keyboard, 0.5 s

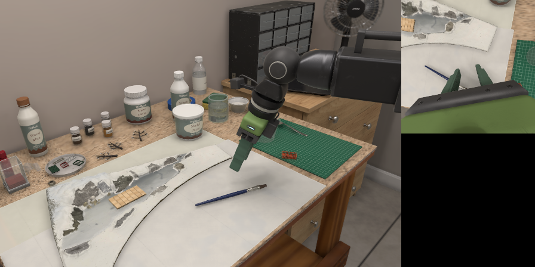R 82 430 662, -29 95 14, 44 0 90, 44. Camera 482, -1 47 88, 100 3 0

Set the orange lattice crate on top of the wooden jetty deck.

> d94 w54 q9
